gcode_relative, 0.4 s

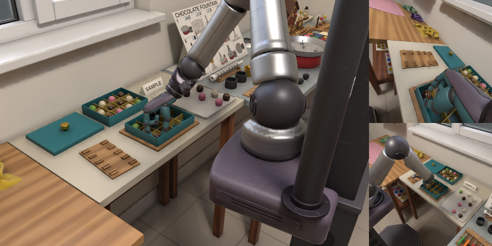R 444 -88 792, -12 17 -98, 83 55 0, 12, tips 15 28 125, 15 65 126, 7 44 67, -10 42 59, -21 41 54. Camera -114 718 1430, 42 -74 -52, -86 -50 2

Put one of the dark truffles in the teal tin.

G91 G1 X1.6 Y-4.4 Z27.2 A0.0 B-0.4 C-0.4 S16.5
M100 (thumb) 0.5 -1.1 -0.2
M100 (index) 0.3 1.2 -0.2
